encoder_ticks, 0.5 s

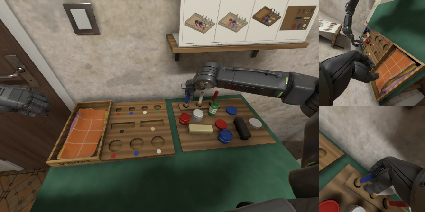R joints 96 59 -101 110 57 -65 66, 559 -249 886, 0 0 -100, 99 -10 0, 37, tips 12 15 105, 18 65 106, 3 64 105, -10 65 102, -23 66 92. L joints 94 78 -78 105 123 -77 -72, 455 299 1001, 28 -2 -96, 9 100 1, 19, tips 16 -28 105, 18 -60 105, 3 -60 105, -10 -61 102, -23 -62 92. Torso joints 626. Base. Head -12 46. Camera 132 -16 1297, 68 -14 -72, -20 -98 0
3138,2716,896,3298,2696,1310,2801,37,12,15,105,18,65,106,3,64,105,-10,65,102,-23,66,92,3119,2931,1158,3241,3452,1171,1226,19,16,-28,105,18,-60,105,3,-60,105,-10,-61,102,-23,-62,92,626,0,0,2048,1916,2570

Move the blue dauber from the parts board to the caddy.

3138,2716,896,3298,2696,1309,2801,18,12,25,105,17,54,106,3,55,105,-10,56,102,-23,58,92,3119,2931,1158,3241,3452,1171,1226,18,16,-28,105,18,-60,106,3,-60,105,-10,-61,102,-23,-62,92,626,0,0,2048,1917,2570
